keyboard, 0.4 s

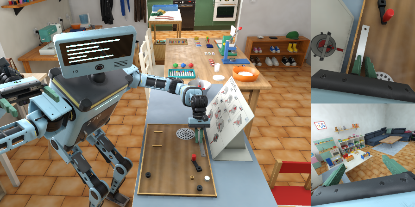R -352 330 564, 75 17 -64, -63 -9 -77, 110. L 210 800 948, -2 90 -44, -100 0 4, 13. Base. Camera 823, -1 51 86, 100 3 0

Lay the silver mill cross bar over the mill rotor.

L> a4 s15
